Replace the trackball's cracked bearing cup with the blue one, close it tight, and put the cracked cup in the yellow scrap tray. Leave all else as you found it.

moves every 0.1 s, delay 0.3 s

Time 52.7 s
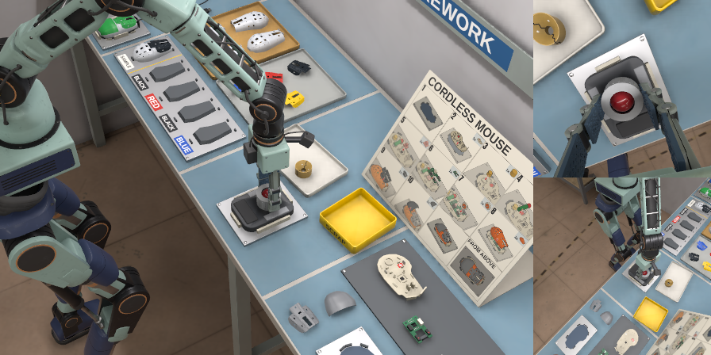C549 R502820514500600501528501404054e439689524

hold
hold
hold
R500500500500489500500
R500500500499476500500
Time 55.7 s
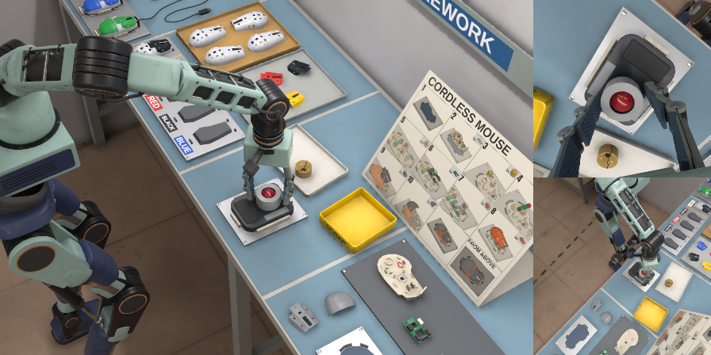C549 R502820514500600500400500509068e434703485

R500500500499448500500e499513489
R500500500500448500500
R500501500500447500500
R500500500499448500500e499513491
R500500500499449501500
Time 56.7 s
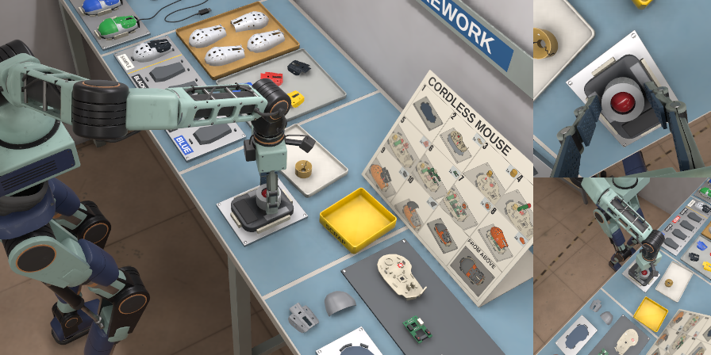C549 R502820514500600500522500403068e432716473

R500500500500500500476
hold
hold
hold
hold
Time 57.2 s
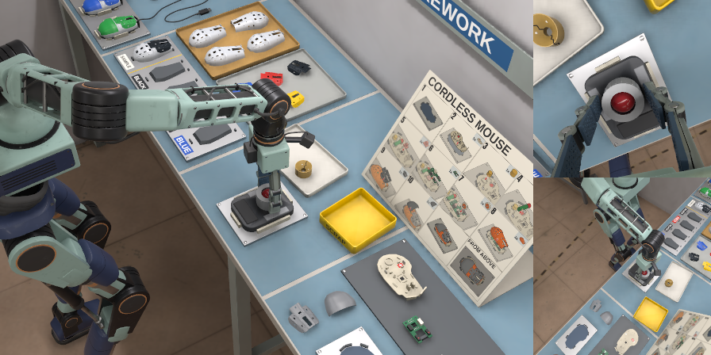C549 R502820514500600500531500405061e432717473

hold
hold
hold
R500500500500512500500e499500499
R500500500500525500500
R500501500500538500500
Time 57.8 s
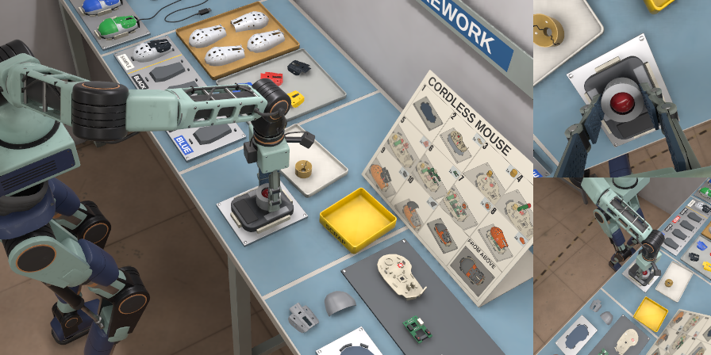C549 R502820514500600500531500405054e432717473

R500501500500547499500e500490506
R500501500501552499500
R500501500501553499500
R500501501501554500500e501487510
R500501501501554499500
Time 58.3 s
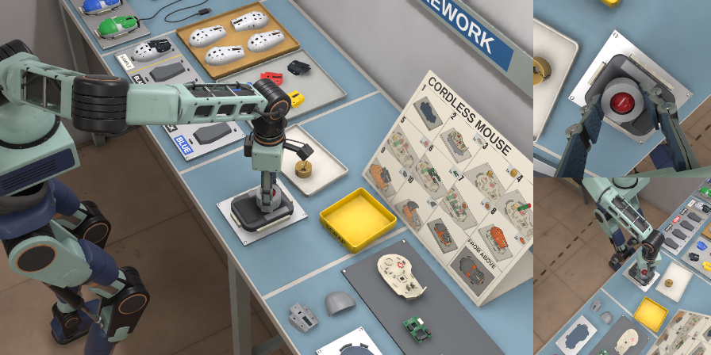C549 R502820514500600500477500403054e432714475

R500501501501554499500e500488509
R500501501501553499500
R500501501501554499500
R500501501500553499500e501488512
R501501501500552498500
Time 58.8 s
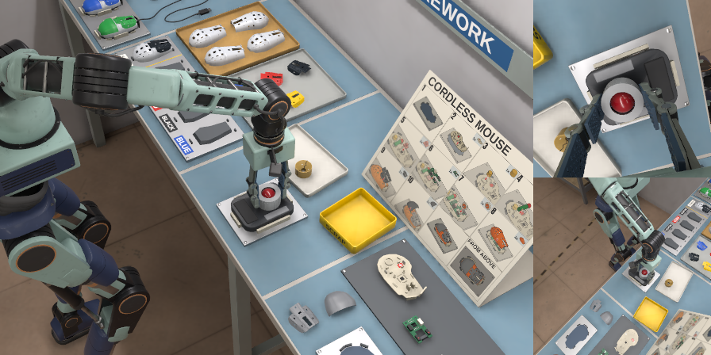C549 R502820514499600500405499468054e433707481

R501501500500554498500
R501502500500555499500e502488516
R501502500500553499500
R501502500499553499500
R501502500499553499500e503490518
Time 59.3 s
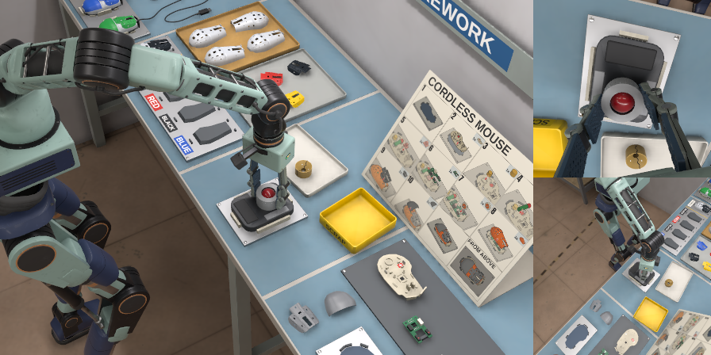C549 R502820514499600501423499564054e434700488

R501502500499554499500
R501502500499553500500
R501502499499553500500e503493518
R501502499500554500500
R501502499500554500500
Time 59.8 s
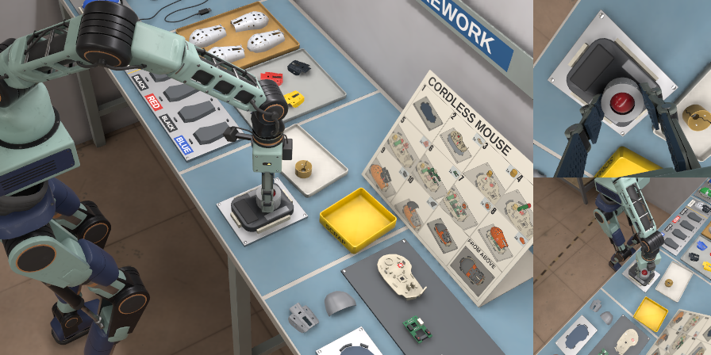C549 R502820514500600501515499599054e436695497

R501502499500554500500
R501502499500553500500e503496518
R500502499500553500500
R500502499500553500500
R500502499500554500500e503498518
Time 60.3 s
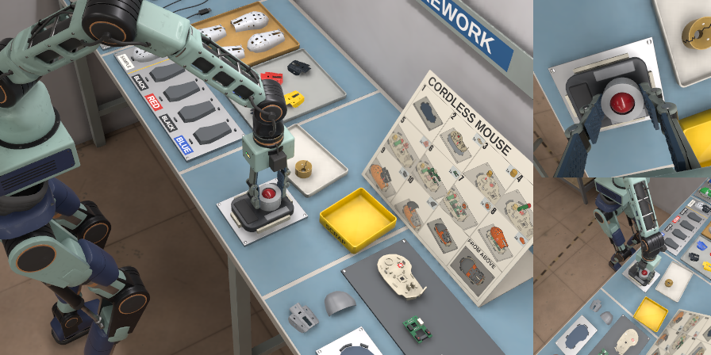C549 R502821514500600501592500539054e437691508

R500502499500554500500
R499502499500551500500
R499502500500546500500e503499515
R499502500500539500500
R499502500500531500500
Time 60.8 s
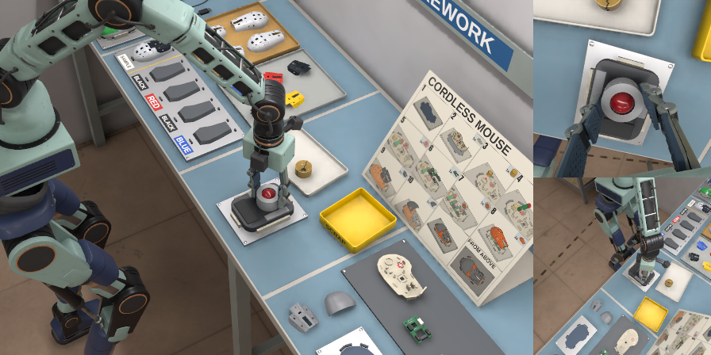C549 R502821514500600501581501442054e439690518

R499502500500523500500
R499502500500516500500
R499502500500512500500
hold
R500502500500503501500
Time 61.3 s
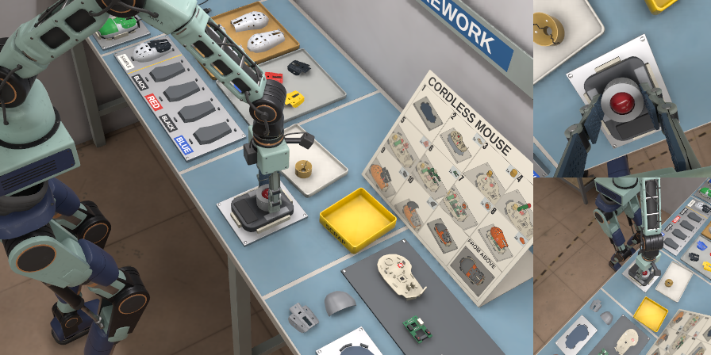C549 R502821514500600500530500404054e439689524

hold
hold
R499502500500508500500
R499502500500514500500e501501510
R499502500500510500500
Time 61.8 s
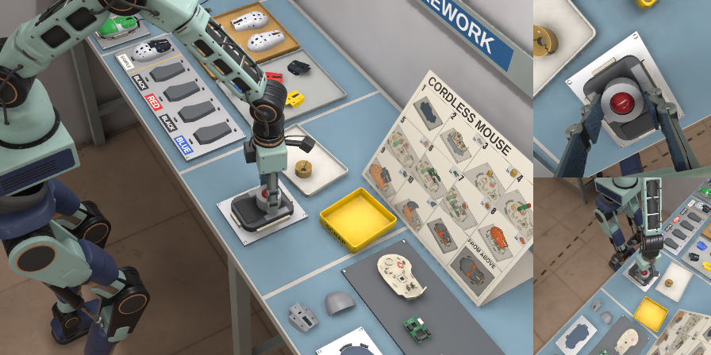C549 R502821514500600500520500402053e440690525

hold
hold
R499502500500503500517
hold
hold
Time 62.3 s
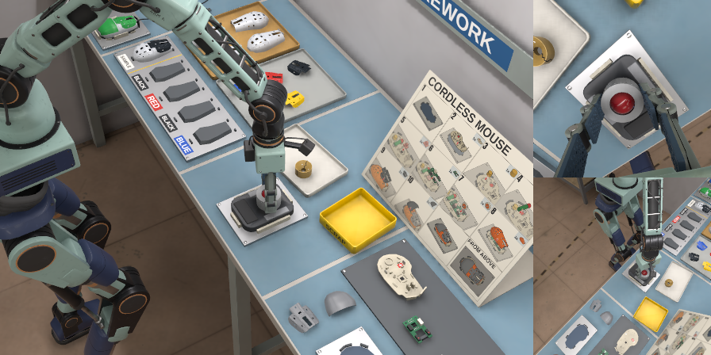C549 R502821514500600500509500400053e440690528

hold
hold
hold
R500496500
R500491500e497496506
